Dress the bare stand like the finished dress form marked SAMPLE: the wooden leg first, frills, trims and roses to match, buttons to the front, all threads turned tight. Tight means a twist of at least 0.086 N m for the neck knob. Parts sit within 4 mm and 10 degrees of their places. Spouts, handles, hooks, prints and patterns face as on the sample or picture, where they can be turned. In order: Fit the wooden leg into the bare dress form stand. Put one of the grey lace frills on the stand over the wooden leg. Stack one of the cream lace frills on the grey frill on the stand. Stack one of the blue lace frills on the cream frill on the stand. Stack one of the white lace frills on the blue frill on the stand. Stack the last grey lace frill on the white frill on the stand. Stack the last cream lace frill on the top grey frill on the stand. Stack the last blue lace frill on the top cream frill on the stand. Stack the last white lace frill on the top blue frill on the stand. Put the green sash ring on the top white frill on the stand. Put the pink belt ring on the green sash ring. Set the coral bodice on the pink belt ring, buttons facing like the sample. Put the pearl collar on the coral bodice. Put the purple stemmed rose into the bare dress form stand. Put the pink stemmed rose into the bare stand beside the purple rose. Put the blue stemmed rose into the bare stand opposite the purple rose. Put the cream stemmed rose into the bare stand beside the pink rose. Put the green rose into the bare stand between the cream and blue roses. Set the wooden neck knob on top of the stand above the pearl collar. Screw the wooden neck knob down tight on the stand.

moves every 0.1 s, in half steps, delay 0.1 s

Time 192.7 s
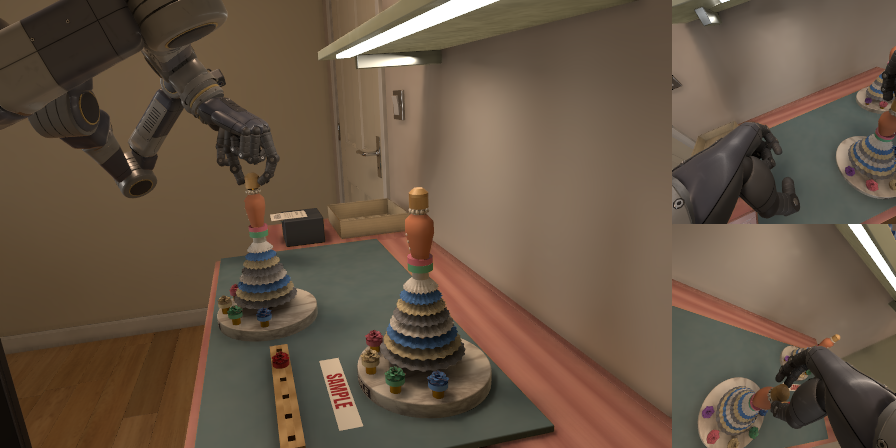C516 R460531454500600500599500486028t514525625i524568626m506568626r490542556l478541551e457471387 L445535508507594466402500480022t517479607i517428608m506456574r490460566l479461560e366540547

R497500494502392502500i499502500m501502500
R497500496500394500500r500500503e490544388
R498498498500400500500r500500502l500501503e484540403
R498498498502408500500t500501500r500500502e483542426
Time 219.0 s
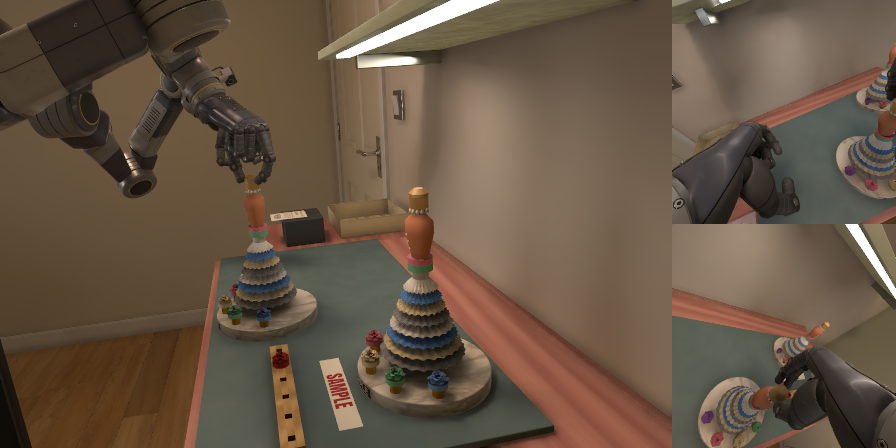C516 R460531454499600500592500461024t511526624i524564626m506567626r490542556l478542551e457472391 L445535508507594466402500480022t517479607i517428608m506456574r490460566l479461560e366540547

R497480496502470500500t503480500i500522499m500519499r500499506l501498505
R497478496500466500500t503485500i500515499r500499505l501499503
R499478496500468500500t502492500l501498503e503508467
R499478496500476500500r500500502l501499503e506514473
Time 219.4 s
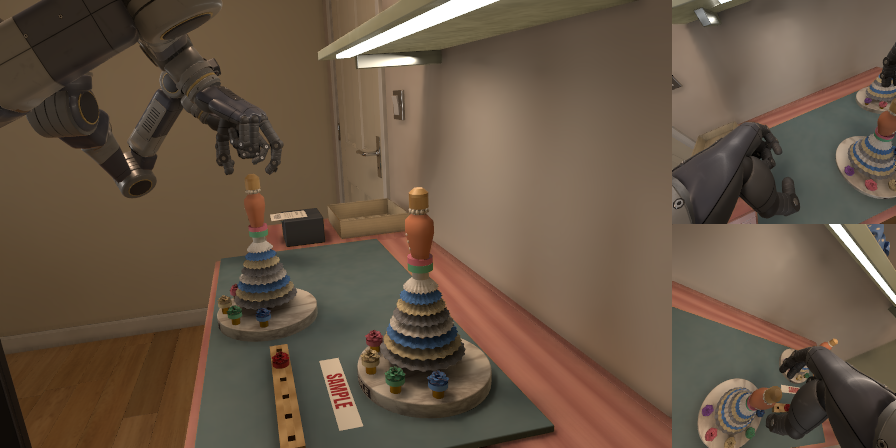C516 R460526454500600500599500483063t514508624i524586625m506586625r490540562l478540556e456469385 L445535507507594466402500481022t517479607i517428608m506456574r490460566l479461560e366540547

R496482488500480500500r500500502e504512473
R490486469500478500500r500500502l500500502e502510453
R485488448500474500500r500500502e496508428
R480492432502470500500e489512407
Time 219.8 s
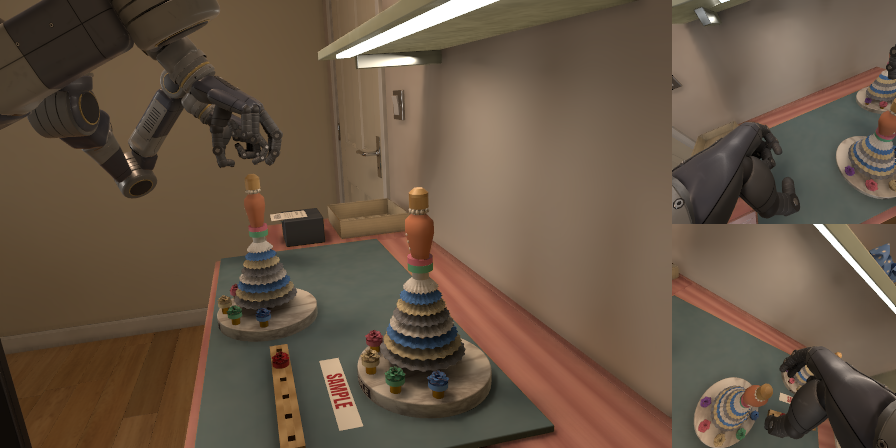C516 R459523450500600500600500501065t515506624i524587625m506587625r490540565l479539559e457472377 L446535508507594466402500481022t517479607i517428608m506456574r490460566l479461560e366540547

R477498422500466500500
R477498422500466500500r500500501e479540392
R480496428500468500500e472548399
R484494446500476500500
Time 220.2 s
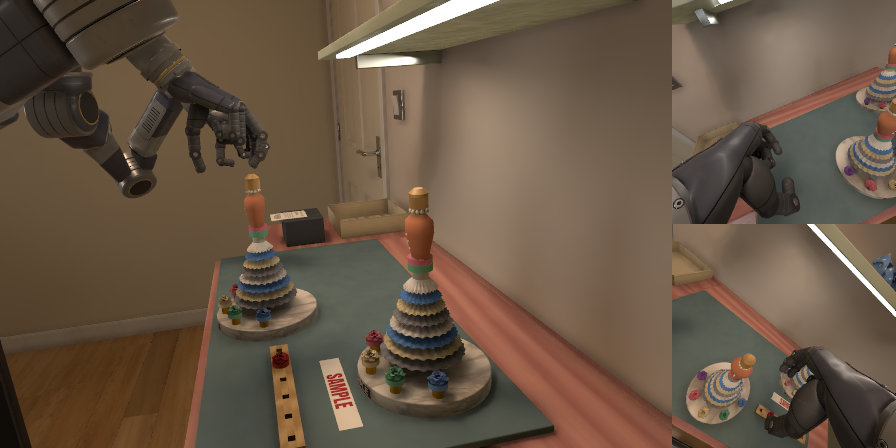C516 R454522433500600500597500526065t515506624i524587625m506587625r490540566l479539559e454477355 L445535507507594466402500481022t517479607i517428608m506456574r490460566l479461560e366540547

R489496465500484500500
R494498483
R497498494498498502500
hold
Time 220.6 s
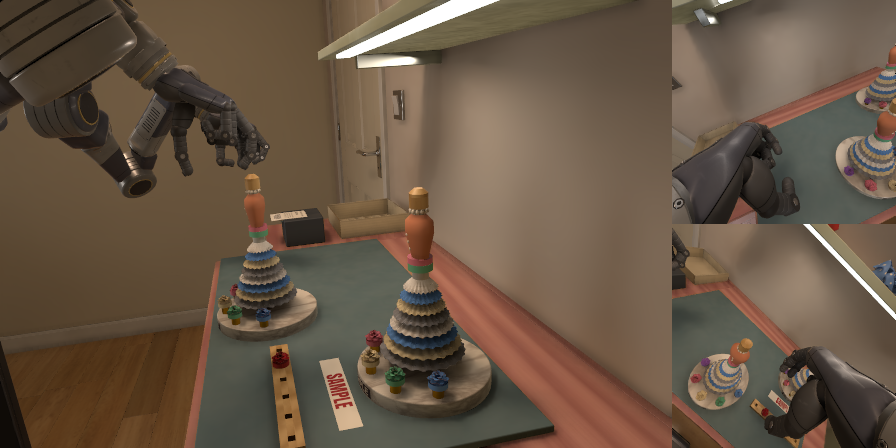C516 R452521427500600500593499536065t515506624i524587625m506587625r490540566l479539559e449483342 L445535507507594466402500481022t517479607i517428608m506456574r490460566l479461560e366540547

R498500500500500500500
hold
R498500500t500501500i499498500
R506502515500506500500t501506500i499496500m500497500r500500499
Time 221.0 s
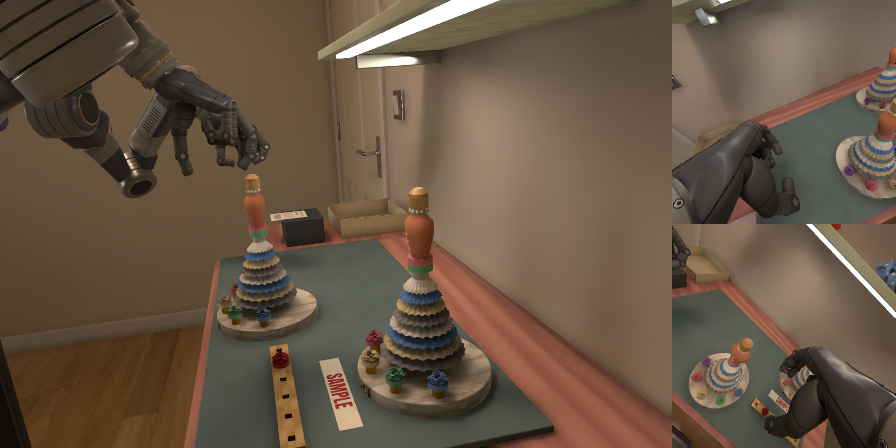C516 R452521427500600500593500536065t515507624i524586625m506587625r490540566l479539559e449483342 L445535507507594466402500481022t517479607i517428608m506456574r490460566l479461560e366540547

R513506535500514500500t500502500i500499500m501499500r500501500
R521510560500524500500
R525512579500530500500
R522514588500530498500t500499500e531474617
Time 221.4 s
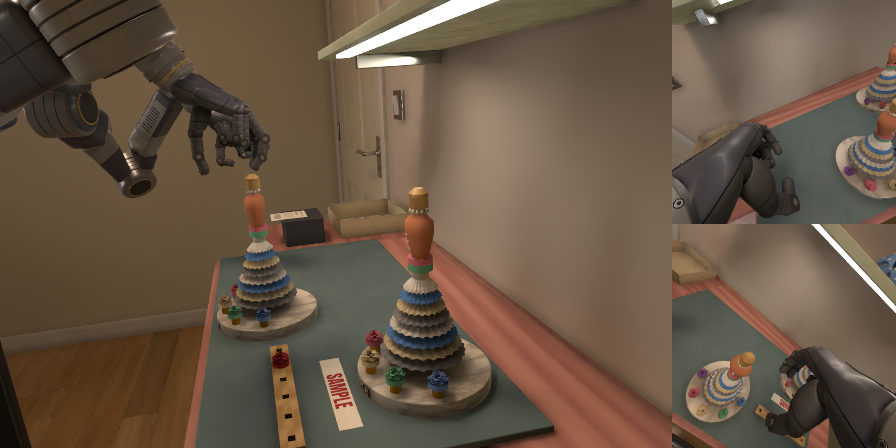C516 R456523437499600500597501523061t515509624i524585625m507585625r490541566l479539559e454480353 L445535507507594467402500480022t517479607i517428608m506456574r490460566l479461560e366540547

R516516583500528498500e520482612
R508520559502522500500r500499500e510496585
R502520532502516500500
R501512510
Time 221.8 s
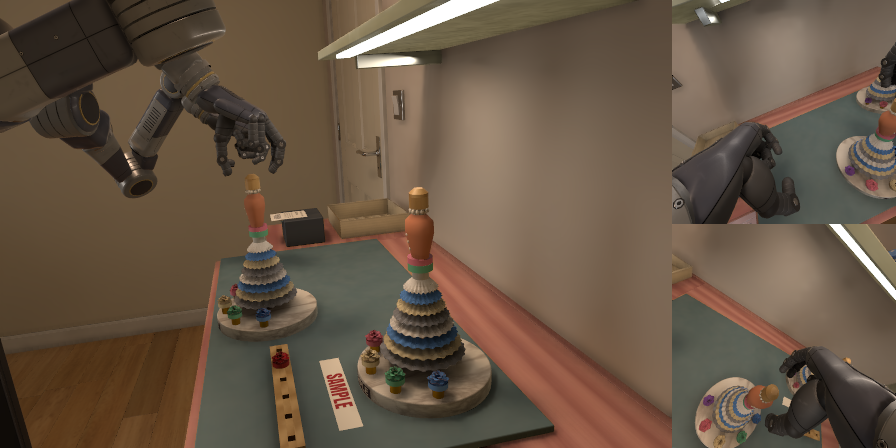C516 R460527453499600500600501504062t515509624i524585625m507585625r490540566l479539559e459476376 L445535508507594466402500480022t517479607i517428608m506456574r490460566l479461560e366540547

R500504500
hold
hold
hold
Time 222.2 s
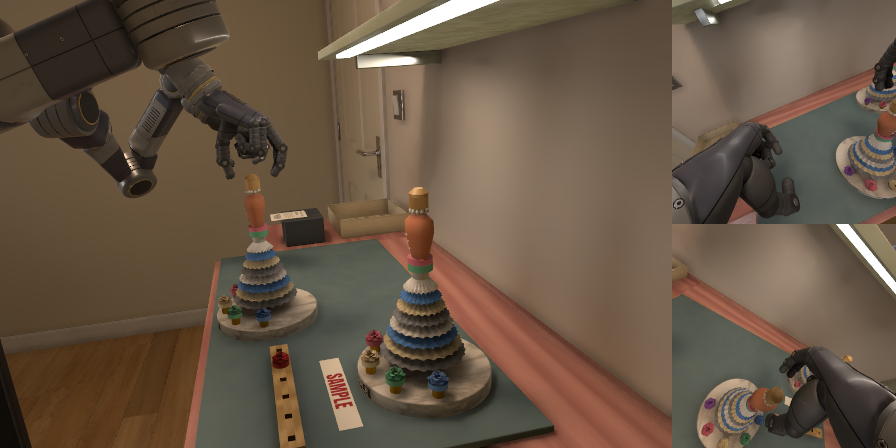C516 R460529454500600500600500502062t515509624i524585625m507585625r490540566l479539559e459477379 L445535507507594466402500481022t517479607i517428608m506456574r490460566l479461560e366540547

hold
R497500496
hold
R497500496
R497500496
hold
